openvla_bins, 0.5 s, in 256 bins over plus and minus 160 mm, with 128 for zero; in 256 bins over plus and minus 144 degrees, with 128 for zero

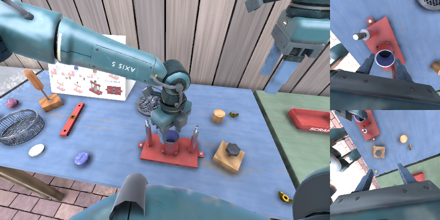R 235 -72 316, 1 71 70, 33 -67 67, 68. L 19 77 454, 0 71 70, 76 -46 46, 57. Base. Camera 1328, 0 -71 -71

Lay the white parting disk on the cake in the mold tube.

128 128 128 128 128 128 159 112 122 108 128 128 128 152 128 128 128
